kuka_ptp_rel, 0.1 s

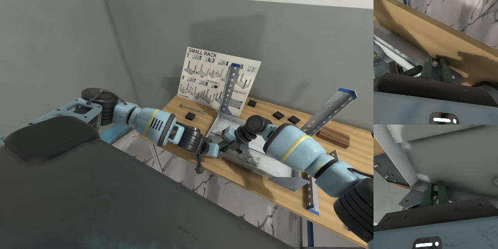R joints 84 7 -88 59 105 -64 -141, 494 66 25, -24 51 -83, -1 -85 -52, 12. L joints 84 38 -101 112 35 -49 99, 461 74 22, 43 -38 -82, 1 91 -42, 19. Torso joints 478. Base. Head 28 49. Camera 132 37 576, 58 31 -75, 47 -88 0

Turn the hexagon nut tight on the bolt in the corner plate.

R: PTP_REL {A1 0.02, A2 -0.02, A3 -0.03, A4 0.05, A5 -0.03, A6 0.02, A7 0.08}
R: GRIP(0.0)
L: PTP_REL {A1 0.00, A2 0.00, A3 0.01, A4 0.17, A5 -0.29, A6 -0.41, A7 0.22}
L: GRIP(0.0)
